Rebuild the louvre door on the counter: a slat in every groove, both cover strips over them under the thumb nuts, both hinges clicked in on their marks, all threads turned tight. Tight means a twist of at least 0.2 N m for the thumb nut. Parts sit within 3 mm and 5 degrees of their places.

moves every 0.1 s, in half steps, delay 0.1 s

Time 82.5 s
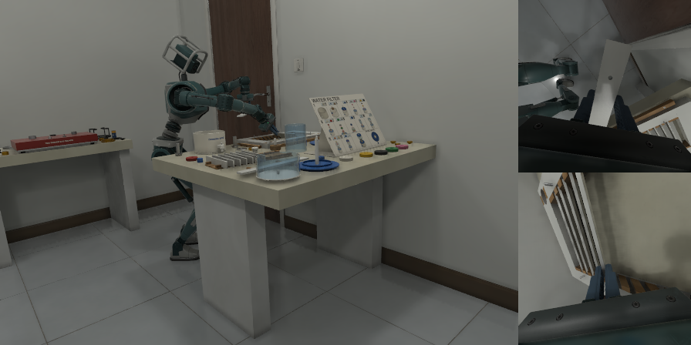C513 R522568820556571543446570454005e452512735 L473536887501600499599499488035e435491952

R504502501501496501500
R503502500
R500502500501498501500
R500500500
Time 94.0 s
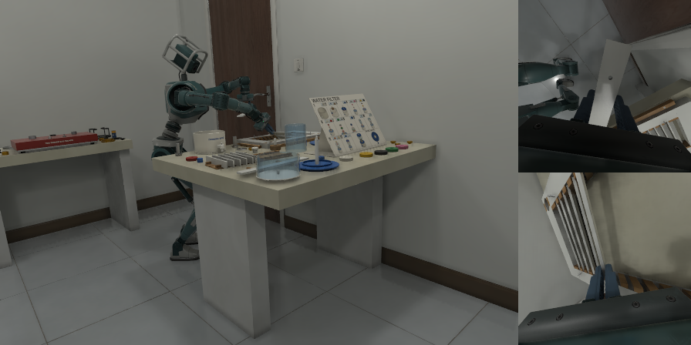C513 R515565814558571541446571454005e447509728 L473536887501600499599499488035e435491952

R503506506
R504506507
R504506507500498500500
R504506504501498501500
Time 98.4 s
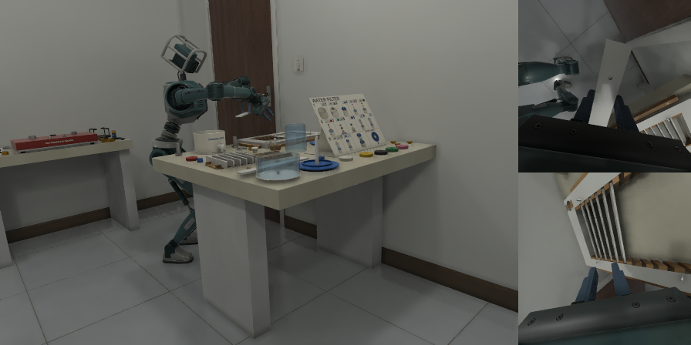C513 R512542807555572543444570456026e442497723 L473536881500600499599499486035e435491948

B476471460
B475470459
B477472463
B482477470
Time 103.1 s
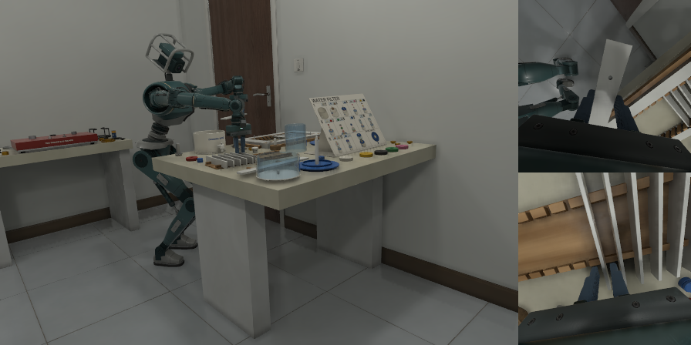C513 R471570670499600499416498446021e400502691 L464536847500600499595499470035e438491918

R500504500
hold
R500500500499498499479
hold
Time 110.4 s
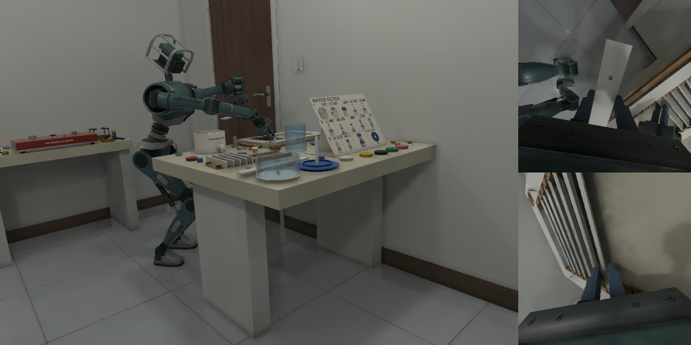C513 R516573814554571545446570454013e434515739 L464536847500600499595499470035e438491918

hold
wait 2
R492490494
R483476486
R476452476499500501500
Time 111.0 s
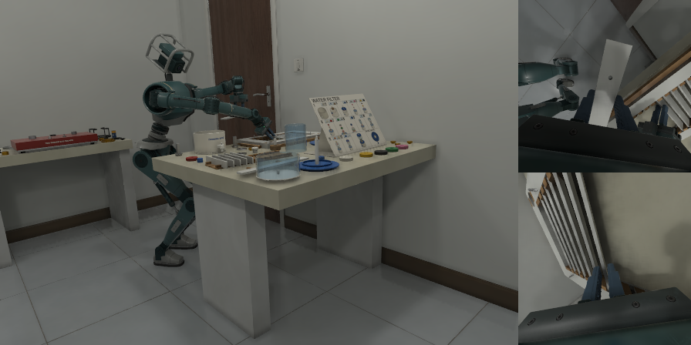C513 R514571813554571545446570454013e433513736 L464536847500600499595499470035e438491918

R471436467
R468444442494502506500
R466466413493502510513
R466484399491502514500
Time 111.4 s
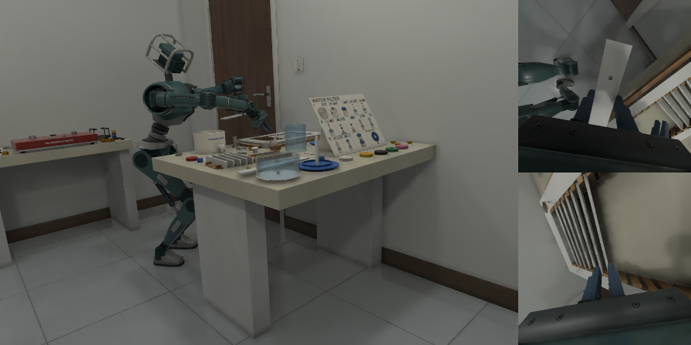C513 R508561804552574542443567453013e431507727 L464536847500600499595499470035e438491918

R467494392490502515500e464474432
R466498391490502515500
R466500391490502515500
R466500391489502514500
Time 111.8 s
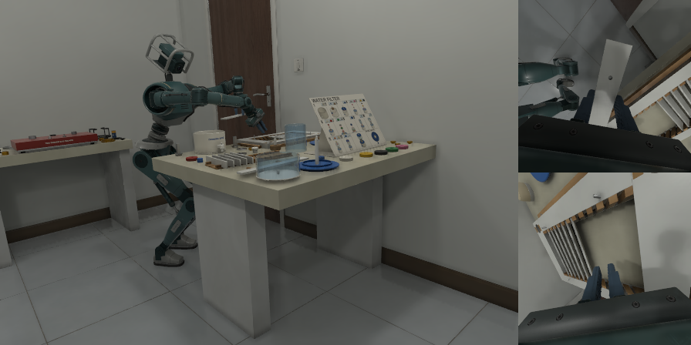C513 R501559782545581537436558450016e423502713 L464536847500600499595499470035e438491918

R467498392489502514500
R466498391490504515500
R466500391490504515500
R466498391489502514500e457488461
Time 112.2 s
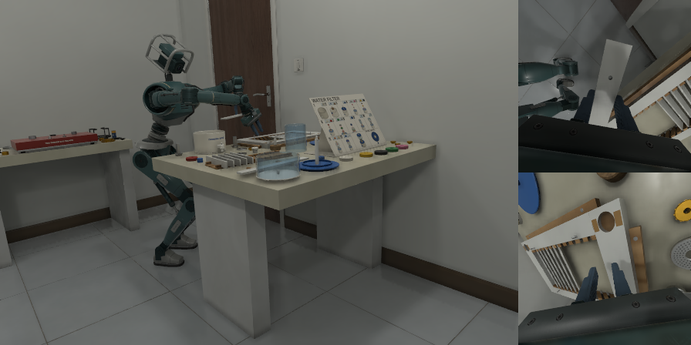C513 R494559759537588529429547447026e414500701 L464536847500600499595499470035e438491918

R467498392490502513500e458486466
R466498391490502513500
R466500391490504515500
R467496392490504515500
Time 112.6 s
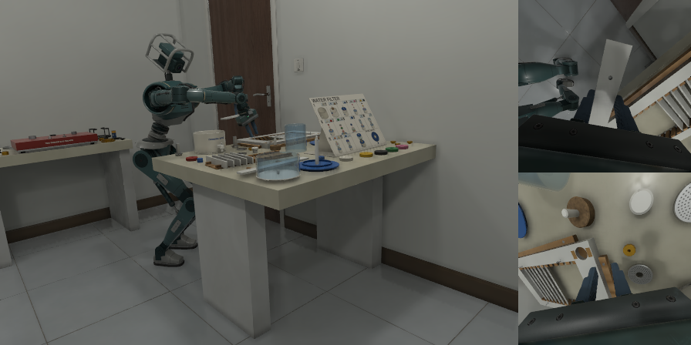C513 R486558736529593522425536445026e404498693 L464536847500600499595499470035e438491918

R467496392489502514500
R466498391489502514500
R466498391490502515500
R466498391490504515500e479488490
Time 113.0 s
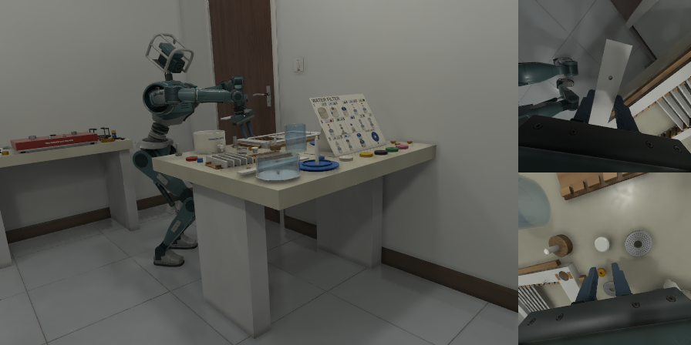C513 R479558713519597515420524445026e397498689 L464536847500600499595499470035e438491918

R466496391489504514500e480488491
R464496392489502514500
R464498392489502514500
R466498391489502514500
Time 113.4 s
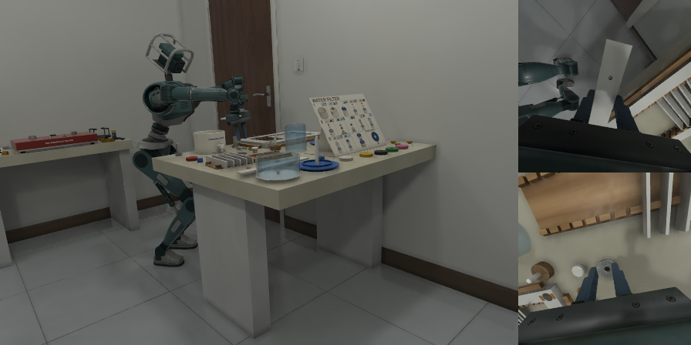C513 R472557691509599507417511445026e393496687 L464536847500600499595499470035e438491918

R467500395490504513500
R471510411491502511500
R477524430493502510500
R488528459
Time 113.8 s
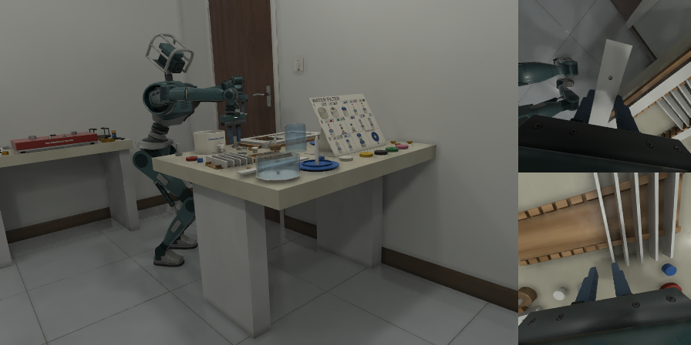C513 R465559669499600501416500446026e393497687 L464536847500600499595499470035e438491918

R495528483497500503500
R500518497
R501510499
hold
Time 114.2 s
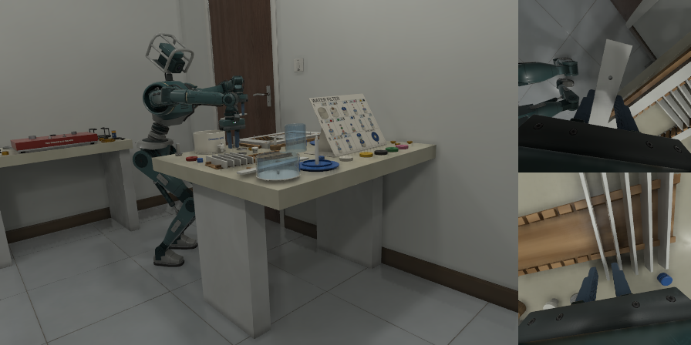C513 R464563667498600499416498446026e393499687 L464536847500600499595499470035e438491918

hold
hold
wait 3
R499508501500500500495
R499518501
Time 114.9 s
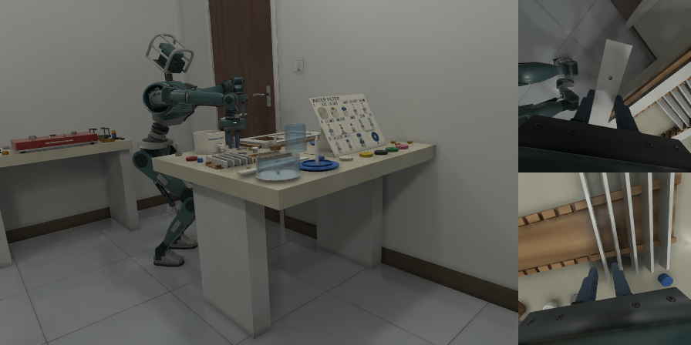C513 R464563667498600499416498446025e394499687 L464536847500600499595499470035e438491918

R500530500
R500534500500500497500
R500528500
R500518500
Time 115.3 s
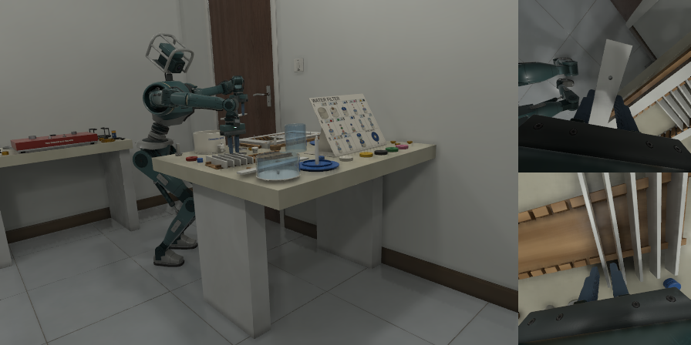C513 R464569667499600499416499446021e394501687 L464536847500600499595499470035e438491918

hold
R500504500
hold
R500500500500500500479
R500500500
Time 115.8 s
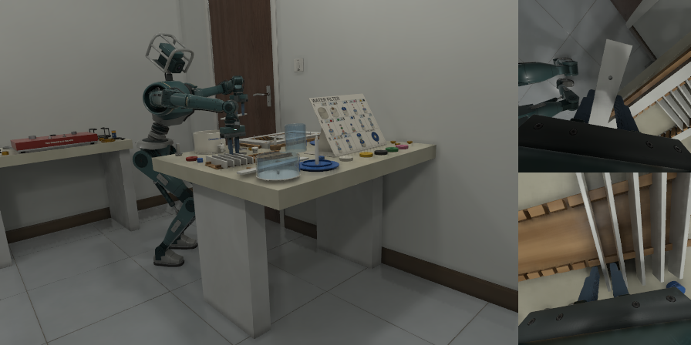C513 R464571667499600499416499446021e394502687 L464536847500600499595499470035e438491918

hold
hold
hold
hold
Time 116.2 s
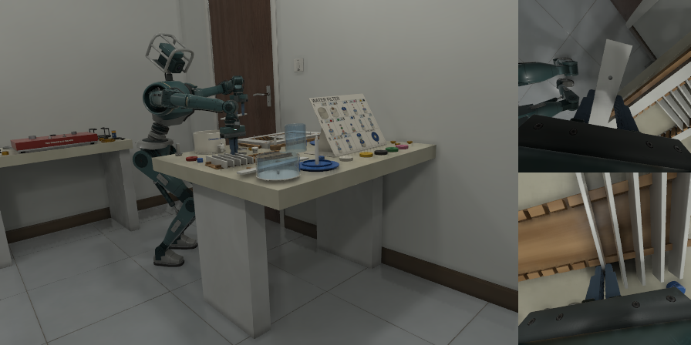C513 R464571667499600499416499446005e394502687 L464536847500600499595499470035e438491918

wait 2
R500486500
R501468501
R504446513501500499500
R508436528503500497500e493468499
R518444561506500492500e490472496
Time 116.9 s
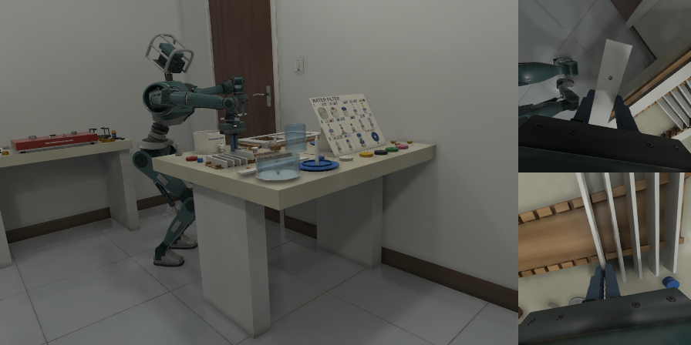C513 R465565668500600500416500446005e393500687 L464536847500600499595499470035e438491918

R524462591509498489500
R528476606509498486500
R530480611510498485500
R531482612512498483500
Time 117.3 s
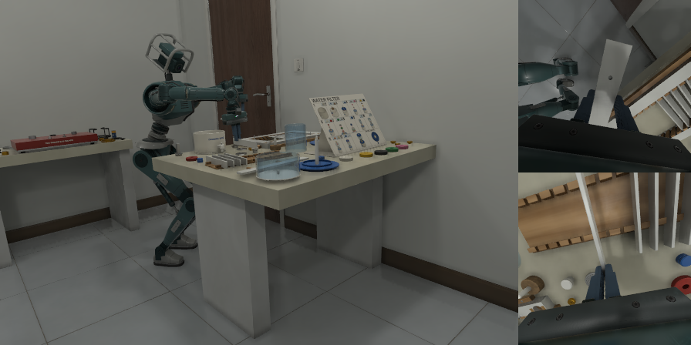C513 R469556684507600504417508445005e391496686 L464536847500600499595499470035e438491918

R530486611510498485500
R531492612510496485500
R531494612510496485500e521498510
R531496612512498483500e527496513
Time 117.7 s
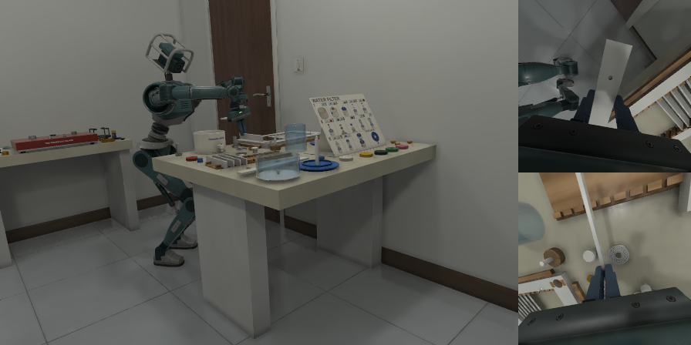C513 R476553707518598511419521445005e392496687 L464536847500600499595499470035e438491918

R530496611510498485500e528500514
R530498611510498485500e531498517
R531498612512496483500
R531498612512496483500
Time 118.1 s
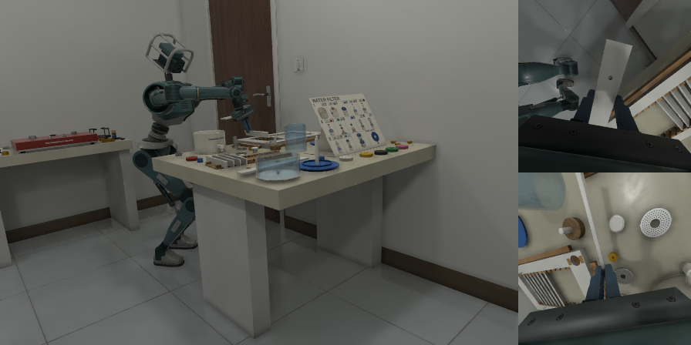C513 R482552731529594519423534446005e398495690 L464536847500600499595499470035e438491918

R531498612510498485500
R530498611510498485500
R530500611510498485500
R528502609510498485500
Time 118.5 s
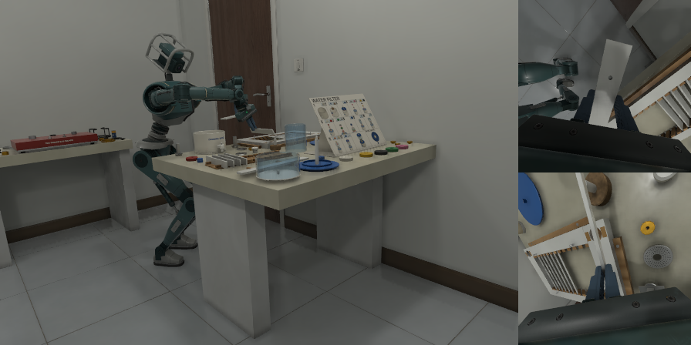C513 R489552754539588526429547447005e407496696 L464536847500600499595499470035e438491918

R530504611510498485500e548502546
R530506611512496483500
R528510609512498483500
R527516608510498485500
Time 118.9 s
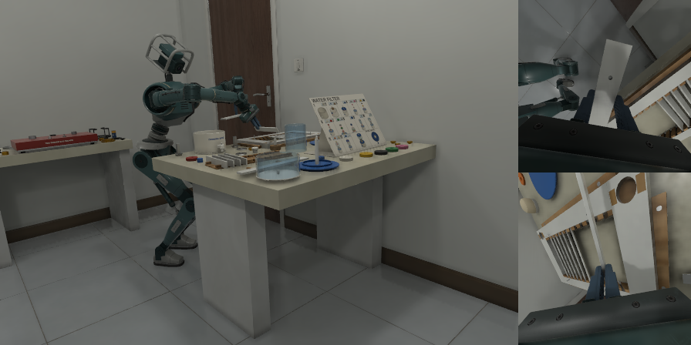C513 R495553778548581533436558450005e418498706 L464536847500600499595499470035e438492918

R527522605510498485500
R527530588507498487500
R523538567506498492500
R517536537503500494500
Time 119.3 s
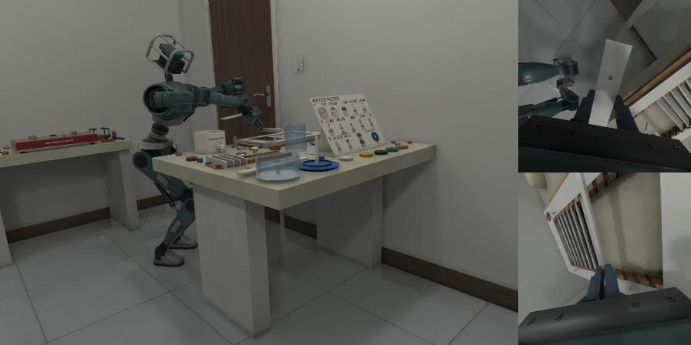C513 R502558801556573540444568454005e428505721 L464536847500600499595499470035e438491918

R510530516
R504518504
R503508500
R501504501
